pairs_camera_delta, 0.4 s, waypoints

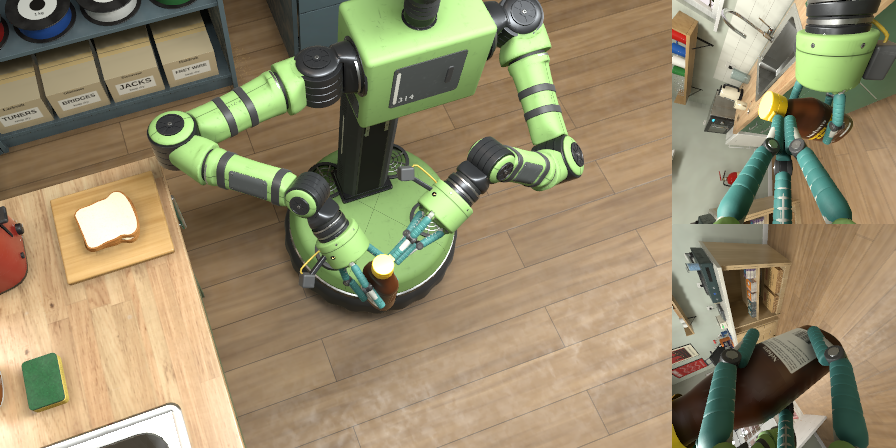R 77 125 1258, 55 77 33, -72 25 64, 64. L 104 55 1181, -70 71 6, -46 -51 72, 2. Camera 1327, 2 -41 -91

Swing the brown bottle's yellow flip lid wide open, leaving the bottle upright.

R: position x=+0 y=-1 z=+2 rotation rx=-0.5 ry=-0.9 rz=+0.1 grip=-5 | L: position x=-9 y=-3 z=-27 rotation rx=-0.5 ry=-0.5 rz=+0.1 grip=-1
